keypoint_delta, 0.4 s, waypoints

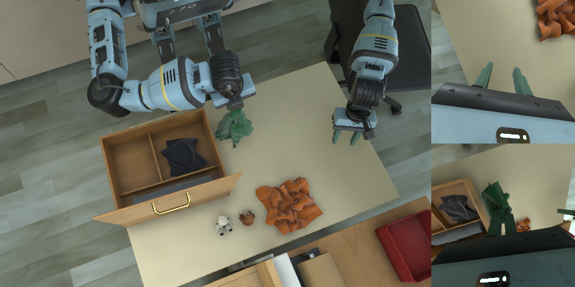R 70 980 468, 19 98 7, 93 -20 29, 9. L 404 1105 410, -2 96 -30, -100 1 9, 45. Base. Camera 2017, 1 94 34, 100 -1 0

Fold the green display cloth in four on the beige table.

R506491502505499502496501500 L507496518489493488487495478 B500500500
